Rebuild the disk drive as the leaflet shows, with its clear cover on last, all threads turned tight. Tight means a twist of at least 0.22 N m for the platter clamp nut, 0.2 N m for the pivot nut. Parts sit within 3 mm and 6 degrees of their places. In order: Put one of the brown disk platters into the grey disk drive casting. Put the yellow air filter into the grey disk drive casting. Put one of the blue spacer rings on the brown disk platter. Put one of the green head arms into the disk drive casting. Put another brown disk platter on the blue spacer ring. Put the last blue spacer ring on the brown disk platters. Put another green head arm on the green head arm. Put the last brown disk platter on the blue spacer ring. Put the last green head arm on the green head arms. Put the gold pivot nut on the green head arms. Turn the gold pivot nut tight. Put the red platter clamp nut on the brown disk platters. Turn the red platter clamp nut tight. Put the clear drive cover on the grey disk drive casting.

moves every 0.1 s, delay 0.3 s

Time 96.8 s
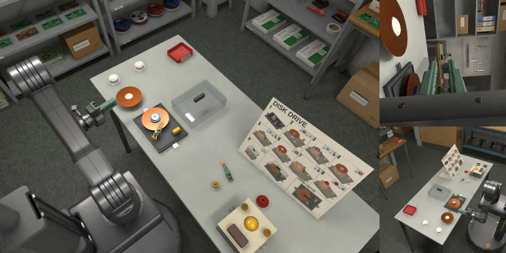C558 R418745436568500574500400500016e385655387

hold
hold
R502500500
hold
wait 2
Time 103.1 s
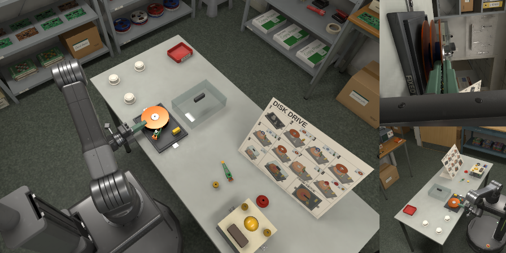C558 R454765420579500562500400500001e397681414

hold
hold
hold
hold
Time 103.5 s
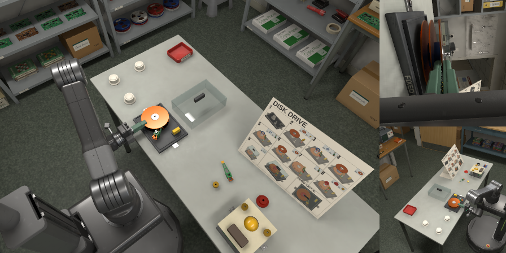C558 R453764420579500561500400500010e397680413

hold
hold
hold
R495499495
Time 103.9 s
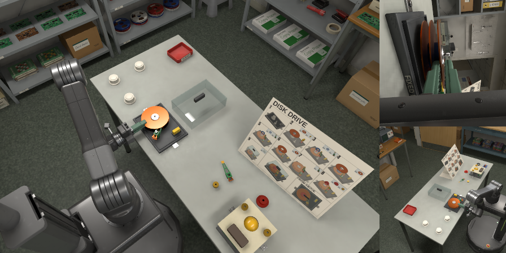C558 R453764420579500562500400500007e397680413

R489499490500500500535
R482499485
R479497483500501500500
R477483484498505498500
R479466485494511497500
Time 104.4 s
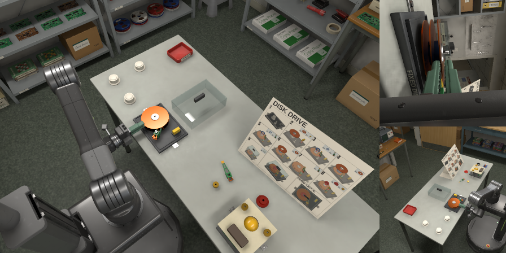C558 R449764416579500562500400500014e387680408

R492454484488521495500
R508451481481530495500
R525457476475537498500
R537465472472541503500
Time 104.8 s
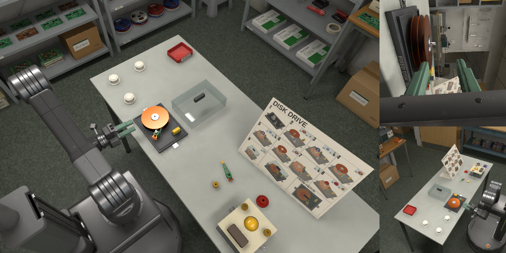C558 R441751409588501547496401511042e378661388

R545475470471541510500
R549483469472539518500
R552491468475536525500
R553497468480534531500
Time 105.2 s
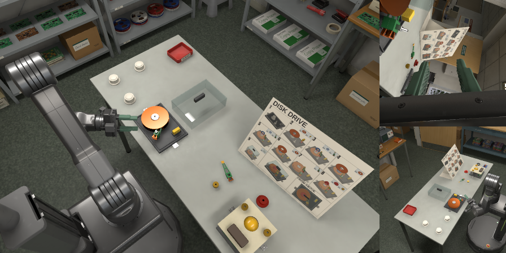C558 R455736397598514488518414547042e401640380

R553503470487529536500
R551507472494525538500
R550511474502520538500
R550514477509515537500
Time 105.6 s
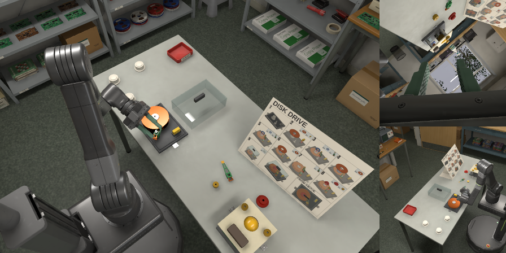C558 R477734384565542436575453546042e431630377

R552518479517511534500
R554521480523507530500
R555523481529502523500
R556526482532499516500
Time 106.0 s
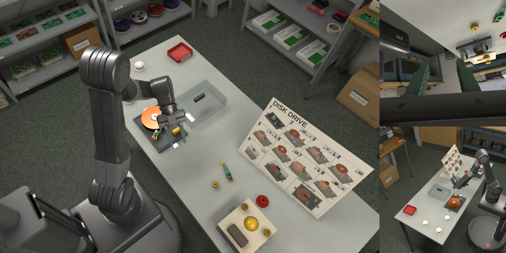C558 R499740375514573433598500521042e456626367

R557529483532497507500
R557532484531495499500
R554534483524495495500
R549536481515497493500
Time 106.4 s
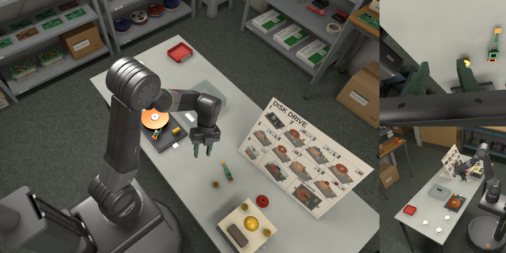C558 R523752368491596473595516526042e474627356

R537532484508498495500
R524524489503499497500
R511514493
R503505497500500499500
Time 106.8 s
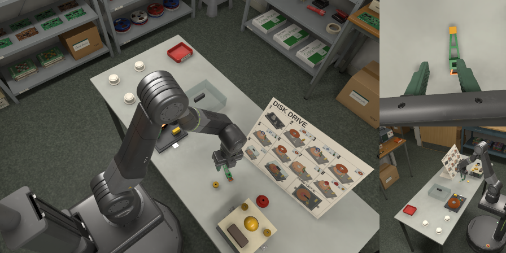C558 R544766361498600499594502534042e490633351

hold
hold
hold
hold
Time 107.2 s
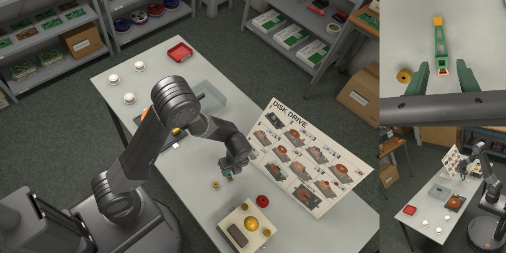C558 R547770360500600500594500534042e494635351

R498500500
hold
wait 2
R498505499
R498512498
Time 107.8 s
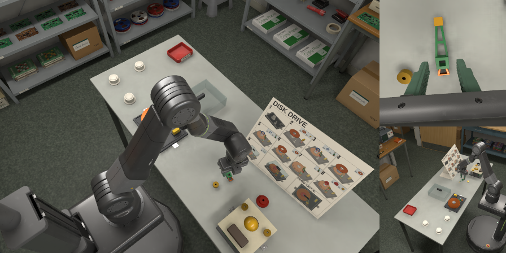C558 R547770360500600500594500534042e494635352

R499514498
R500511498
R499506498
hold
